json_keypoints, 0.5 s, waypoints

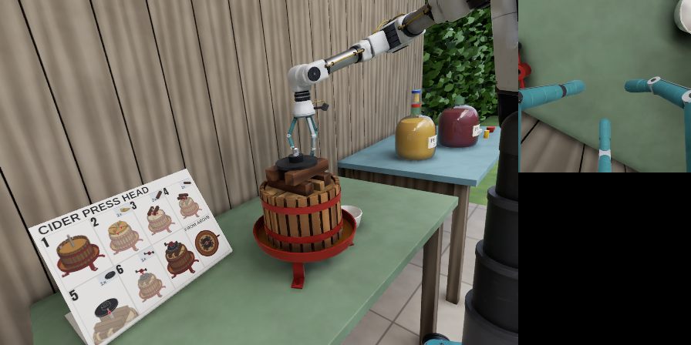R 494 -441 205, 0 1 -100, 48 88 1, 56, tips 0 -34 199, 30 18 199, -30 18 200. Base. Camera 343 640 493, 30 -90 -30, -95 -27 -14
{"arm": {"points": [494.4, -441.8, 324.9, 476.0, -474.3, 204.6, 512.4, -407.2, 205.1], "thumb": [0.0, -34.2, 199.4], "index": [30.1, 17.6, 199.3], "middle": [-29.9, 17.5, 199.9]}, "base": [0.0, 0.0, 0.000]}

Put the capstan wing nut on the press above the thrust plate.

{"arm": {"points": [498.9, -632.0, 230.8, 466.1, -652.8, 111.0, 529.9, -610.4, 110.6], "thumb": [0.0, -35.1, 200.1], "index": [30.2, 17.6, 199.2], "middle": [-29.7, 17.5, 199.9]}, "base": [0.0, -0.2, 0.000]}
